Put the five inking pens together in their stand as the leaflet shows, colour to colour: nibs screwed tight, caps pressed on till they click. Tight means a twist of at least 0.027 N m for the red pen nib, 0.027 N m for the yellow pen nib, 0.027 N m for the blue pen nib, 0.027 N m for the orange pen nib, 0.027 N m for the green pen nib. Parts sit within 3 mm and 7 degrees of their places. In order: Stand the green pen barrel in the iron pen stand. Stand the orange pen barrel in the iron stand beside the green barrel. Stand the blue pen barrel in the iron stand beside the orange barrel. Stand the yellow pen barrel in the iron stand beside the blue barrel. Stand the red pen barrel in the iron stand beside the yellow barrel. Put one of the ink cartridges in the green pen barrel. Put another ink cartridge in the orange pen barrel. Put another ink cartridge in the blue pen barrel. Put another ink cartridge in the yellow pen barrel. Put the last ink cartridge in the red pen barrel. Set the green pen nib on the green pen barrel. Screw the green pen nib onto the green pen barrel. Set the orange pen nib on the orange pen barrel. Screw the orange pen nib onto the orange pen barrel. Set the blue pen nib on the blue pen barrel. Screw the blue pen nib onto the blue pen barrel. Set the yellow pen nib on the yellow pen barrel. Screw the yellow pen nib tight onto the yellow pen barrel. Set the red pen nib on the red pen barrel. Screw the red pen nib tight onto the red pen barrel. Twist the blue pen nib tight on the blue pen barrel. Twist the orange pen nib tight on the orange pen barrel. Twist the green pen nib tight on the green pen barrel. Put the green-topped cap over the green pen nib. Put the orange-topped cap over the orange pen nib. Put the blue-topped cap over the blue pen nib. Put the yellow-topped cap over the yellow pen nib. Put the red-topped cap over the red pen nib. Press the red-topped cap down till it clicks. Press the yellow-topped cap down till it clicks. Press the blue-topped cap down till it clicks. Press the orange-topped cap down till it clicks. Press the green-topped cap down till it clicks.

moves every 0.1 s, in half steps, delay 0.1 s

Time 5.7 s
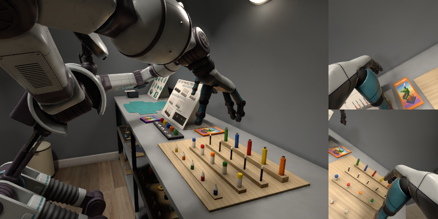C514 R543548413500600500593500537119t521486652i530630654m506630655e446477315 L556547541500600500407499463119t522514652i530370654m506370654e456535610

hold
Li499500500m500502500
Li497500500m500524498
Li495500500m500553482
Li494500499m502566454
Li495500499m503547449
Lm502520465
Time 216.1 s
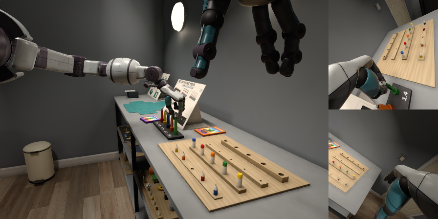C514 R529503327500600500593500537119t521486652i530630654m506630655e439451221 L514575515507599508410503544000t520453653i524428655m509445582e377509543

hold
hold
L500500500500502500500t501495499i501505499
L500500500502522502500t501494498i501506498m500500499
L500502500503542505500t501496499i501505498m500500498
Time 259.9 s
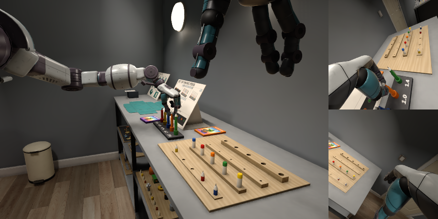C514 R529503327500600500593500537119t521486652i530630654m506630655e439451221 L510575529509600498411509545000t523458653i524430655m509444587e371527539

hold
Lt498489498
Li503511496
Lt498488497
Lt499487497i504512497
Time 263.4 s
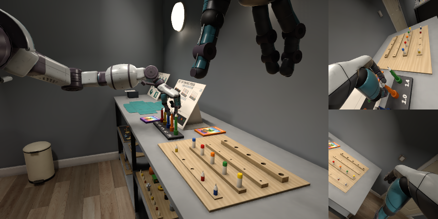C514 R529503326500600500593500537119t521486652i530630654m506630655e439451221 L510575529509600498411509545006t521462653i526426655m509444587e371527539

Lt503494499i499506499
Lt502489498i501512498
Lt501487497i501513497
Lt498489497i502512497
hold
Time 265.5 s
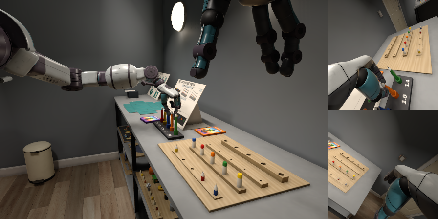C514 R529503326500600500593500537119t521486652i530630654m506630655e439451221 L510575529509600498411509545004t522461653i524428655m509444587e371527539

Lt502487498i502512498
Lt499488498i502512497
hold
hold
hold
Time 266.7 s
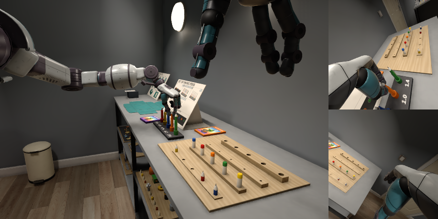C514 R528503326500600500593500537119t521486652i530630654m506630655e439451221 L510575529509600498411509545000t522458653i524431655m509444587e371527539

Lt500503500i500497500
Lt500504500i501496500
hold
Lt500502500
hold
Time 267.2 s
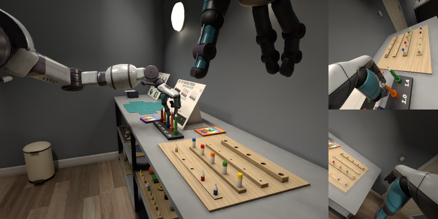C514 R529503326500600500593500537119t521486652i530630654m506630655e439451221 L510575529509600498411509545006t522462653i525426655m509444587e371527539

hold
Lm500500501
Lt499499500i498497500m500501505
Lm500501506
L500498500t500499500i499497500
L500484500t500503500i499495500
L500468500t500506500i499494500
L500450500t500505500
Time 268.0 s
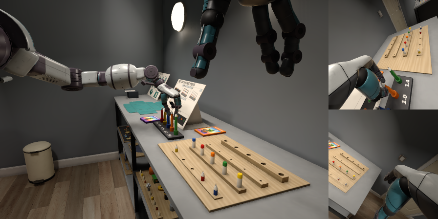C514 R529503327500600500593500537119t521486652i530630654m506630655e439451221 L510573529509600498411509545008t521462653i523421655m509445593e371526539

L501444496
L503450478500502500500e507480507
L510464453500504500500
L517482420500508502500
L522490396500512502500
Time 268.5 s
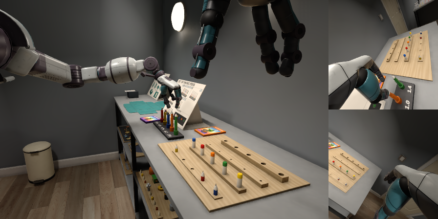C514 R528503327500600500593500537119t521486652i530630654m506630655e439451221 L511562523509600498412509547014t521466653i523418655m509445593e374523540

L522502384500516502500
L524504382500520500500e548516486
L524506382500520500500
L524506382500520502500
L524512382500520502500
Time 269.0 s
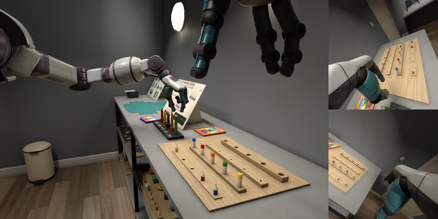C514 R528503326500600500593500537119t521486652i530630654m506630655e439451221 L517562494508600497420508559014t521466653i523418655m509445593e386528536

L524508382500520502500
L524510384502520502500e564518472
L524510384500520500500e567514469
L524510384500520500500
L522512384500520502500
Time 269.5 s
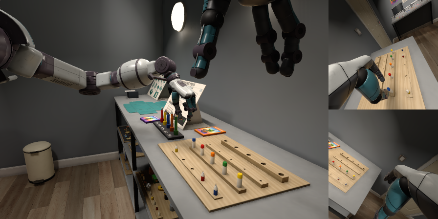C514 R529503326500600500593500537119t521486652i530630654m506630655e439450221 L523564465506600497432506573014t521466653i523418655m509445593e403533529

L524514382500520502500
L524514382500520502500
L524514382500520500500e573514451
L524514384500520500500
L524516386500520500500
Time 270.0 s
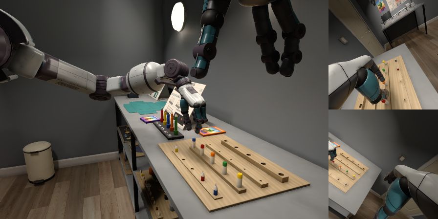C514 R529503326500600500593501537119t521486652i530630654m506630655e439451221 L528568435504600496445505584014t521466653i523418655m509445593e422537516

L524516384500520500500
L522518384502520502500
L522520384502518502500
L524524386500516500500e564508428
L521530388500514500500e556510429
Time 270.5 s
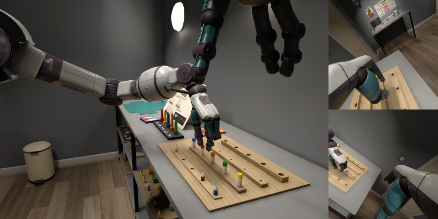C514 R529503326500600500593500537119t521486652i530630654m506630655e439451221 L534572406501600497460503592014t521466653i523418655m509445593e440541499

L519532406500512500500e545512435
L514536423500508500500e534516446
L510532453498506498500
L505526475
L503516492
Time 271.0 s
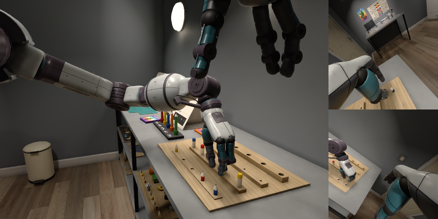C514 R529503326499600500593500537119t521486652i530630654m506630655e439451221 L538580387501600497468503595014t521466653i523418655m509445593e447544487

L501512496500500500500
hold
L500504500
hold
hold
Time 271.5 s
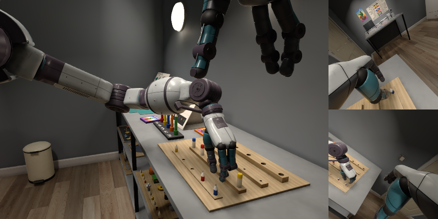C514 R529503326500600500593500537119t521486652i530630654m506630655e439451221 L538583386501600497468503595014t521466653i523418655m509445593e447545486

hold
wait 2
L498514500
L498532500
L498552500
L502558500
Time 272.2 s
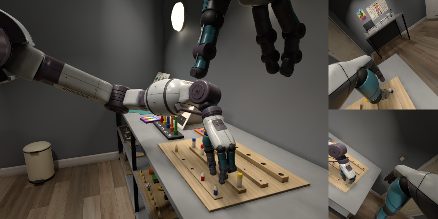C514 R528503326500600500593500537119t521486652i530630654m506630655e439451221 L538587386501600497468504595014t521466653i523418655m509445593e446547485

L500554500
L500540500
L500520500
hold
hold
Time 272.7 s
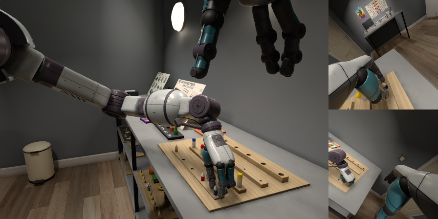C514 R529503326500600500593500537119t521486652i530630654m506630655e439451221 L538597386501600497468504595014t521466653i523418655m509445593e444551484

hold
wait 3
Lt500496500i500505500
Lt500495500i501506500
Lt500495500i501507500
Lt500496500i501506500
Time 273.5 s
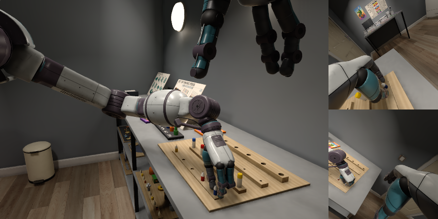C514 R529503326500600500593500537119t521486652i530630654m506630655e439451221 L538596386501600497468504595008t521462653i523423655m509445593e444551484

Lt500496500i501506500
Lt500496500i501506500
Lt500496500i501506500
Lt500499500i500503499
L500502500t501495498i501506497m500500498
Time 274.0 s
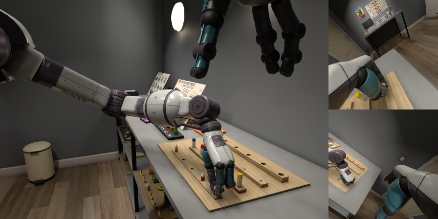C514 R528503326500600500593500537119t521486652i530630654m506630655e439451221 L538596386501600497468504595001t521459654i525429656m509445593e444551484

Lt501490497i501509496m500501496
L500492500t501489497i501510497
L500476500m500500496
L498454516i502510497m500500496
L493436539500496500500m500500496e495466540
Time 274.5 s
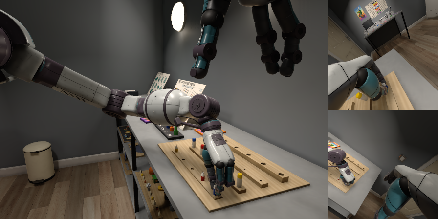C514 R529503326500600500593500537119t521486652i530630654m506630655e439451221 L538594386501600497468504595000t521457653i524430655m509446588e445550485

L487430567500492500500m500500496
L482436588500488502500
L478452602500486502500m500500496
L477458608500484500500
L477464608500484500500m500500497
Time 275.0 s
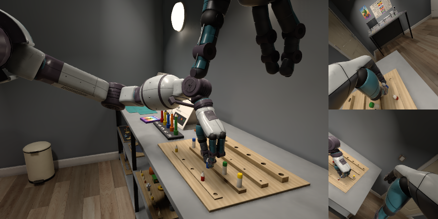C514 R529503327500600500593500537119t521486652i530630654m506630655e439451221 L534579406502600497460504592000t521457653i525431655m509446582e435543502

L477468608500484502500m500499498e440478569
L477472610500484502500e441474565
L477474612500482500500
L477474610500482500500
L477476610500482502500
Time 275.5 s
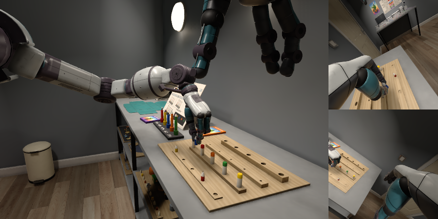C514 R529503326500600500593500537119t521486652i530630654m506630655e439451221 L528571433503600497447504585000t521457653i525431655m509445579e419538518

L477478610500484502500
L477480612502484500500e437474548
L477480612502484500500e435472546
L477480612500482500500e438472540
L477482612500482500500e437476534
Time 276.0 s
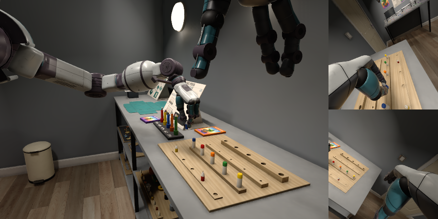C514 R529503327500600500593500537119t521486652i530630654m506630655e439451221 L522566461503600498435504576000t521457653i525431655m509445579e403532529

L477482612500482500500e439476532
L479482612500484500500e444476529
L477484612500484502500e446476527
L477484612502484500500e446476523
L477486612502482500500e449476521
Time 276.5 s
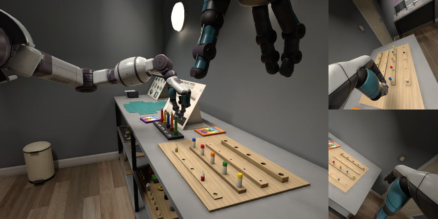C514 R529503326500600500593500537119t521486652i530630654m506630655e439451221 L516561489503600497425504566000t521457653i525431655m509445579e388526536

L476486614500482500500e453478518
L477490612500482500500e455480516
L477492612500484500500e458480514
L477496612502486500500e462480511
L476500614502488500500t502490497m500499499
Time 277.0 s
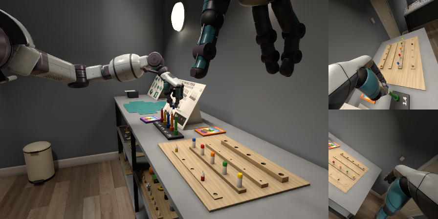C514 R528503326500600500593500537119t521486652i530630654m506630655e439451221 L511559518503600498416504554000t521457653i525431655m509445579e377521540

L477504612502490500500
L479520598500490502500
L484528576500492500500
L491534549
L495530525502498500500
